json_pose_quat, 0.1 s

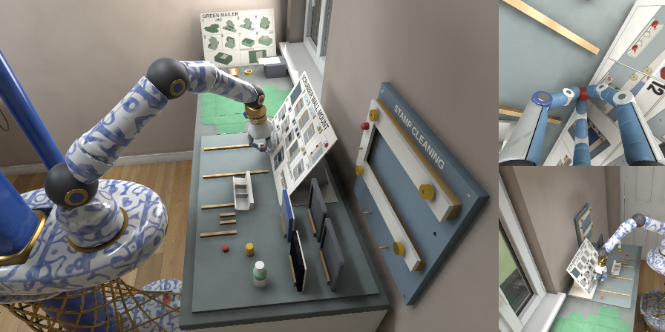R 561 360 55, 16 14 -98, 99 -5 15, 11, tips 0 -12 146, 14 8 146, -12 6 146. Base. Camera 460 -555 801, 3 74 -67, 100 -8 -4
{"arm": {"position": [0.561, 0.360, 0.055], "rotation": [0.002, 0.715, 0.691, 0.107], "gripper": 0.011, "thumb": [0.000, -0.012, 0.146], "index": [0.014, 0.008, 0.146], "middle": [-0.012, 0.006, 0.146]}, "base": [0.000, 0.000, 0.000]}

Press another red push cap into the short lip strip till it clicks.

{"arm": {"position": [0.563, 0.356, 0.070], "rotation": [-0.002, 0.713, 0.676, 0.185], "gripper": 0.001, "thumb": [0.000, 0.005, 0.136], "index": [-0.008, -0.005, 0.131], "middle": [0.011, -0.006, 0.130]}}
